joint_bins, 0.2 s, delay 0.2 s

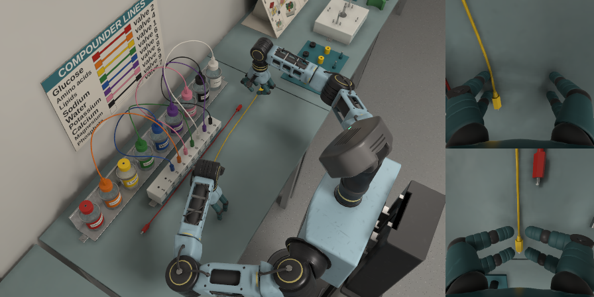R joints 59 54 -46 65 66 -97 2, 537 -461 30, 0 0 -100, 100 1 0, 13, tips 19 -15 109, 19 15 109, -19 15 109, -19 -15 109. L joints 68 29 -76 104 72 -97 72, 431 63 18, 0 0 -100, -100 0 0, 93, tips 19 54 131, 19 -55 131, -19 -55 131, -19 55 131. Torso joints 662. Base. Camera 73 569 1281, 29 -48 -83, -85 -53 1

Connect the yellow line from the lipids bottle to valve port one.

128 128 128 128 128 128 128 30 128 128 128 128 128 128 128 128 128 128 128 128 131 125 131 119 130 126 126 128 128 120 118 128 135 119 128 134 119 128 121 119 128 128 128 128
